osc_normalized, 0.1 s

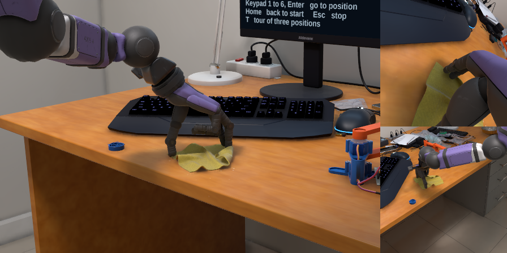R 521 160 14, -2 -4 -100, 92 -40 0, 93, tips 14 -9 121, 24 104 119, 6 105 123, -9 31 78, -18 32 70. Camera -297 -702 368, 65 71 -26, 73 -68 -3

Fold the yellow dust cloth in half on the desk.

[0.006, -0.002, -0.003, 0.003, -0.005, 0.000, -1.00, 0.000, 0.000, 0.000, 0.000, 0.000, 0.000, 0.000, 0.000, 0.000, 0.000, 0.000, 0.000, 0.000, 0.000, 0.000]
